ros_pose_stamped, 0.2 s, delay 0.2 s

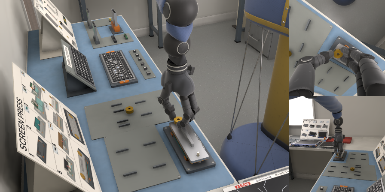R 754 150 58, 0 0 -100, -28 96 0, 18, tips 0 -20 175, 15 20 177, -15 21 178. Camera 1212 802 703, -38 -73 -57, -86 50 -7
pose: {position: {x: 0.7542, y: 0.1501, z: 0.0578}, orientation: {x: 0.143, y: -0.990, z: -0.001, w: 0.000}}
gripper: {position: 0.0184}
thumb: {thumb_x: 0.0000, thumb_y: -0.0204, thumb_z: 0.1755}
index: {index_x: 0.0152, index_y: 0.0204, index_z: 0.1774}
middle: {middle_x: -0.0152, middle_y: 0.0205, middle_z: 0.1779}

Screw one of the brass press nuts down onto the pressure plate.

pose: {position: {x: 0.7509, y: 0.1499, z: 0.0573}, orientation: {x: -0.243, y: -0.970, z: 0.000, w: 0.001}}
gripper: {position: 0.0030}
thumb: {thumb_x: 0.0000, thumb_y: -0.0069, thumb_z: 0.1704}
index: {index_x: 0.0152, index_y: 0.0088, index_z: 0.1734}
middle: {middle_x: -0.0152, middle_y: 0.0085, middle_z: 0.1738}
